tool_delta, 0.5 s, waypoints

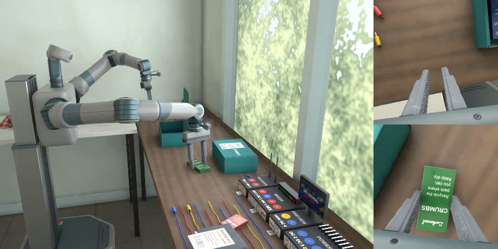R 49 638 1398, 7 99 -12, -86 -1 -51, 57. L -235 500 2021, 13 99 3, 15 1 -99, 24. Base. Camera 655, 0 30 95, 100 1 0

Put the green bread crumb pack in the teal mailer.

R499504411502499494497 L500500500 B500500500
